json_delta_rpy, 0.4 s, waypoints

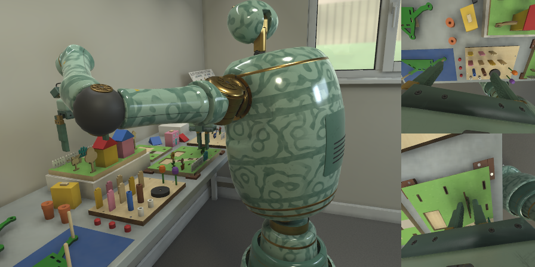R 443 -124 33, 0 0 -100, -97 -26 0, 22. L 404 439 207, 0 0 -100, 0 -100 0, 110. Base. Camera -338 862 420, 61 -75 -25, -79 -62 -5

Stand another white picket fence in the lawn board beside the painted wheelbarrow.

{"right": {"position": {"x": 4.8, "y": -20.3, "z": 39.0}, "rotation": {"roll": 0.1, "pitch": 0.0, "yaw": -0.4}}, "left": {"position": {"x": -0.1, "y": -0.2, "z": 0.1}, "rotation": {"roll": 0.0, "pitch": 0.2, "yaw": 0.0}}, "base": {"forward": -0.7, "left": 0.0, "turn_left": 0.0}}
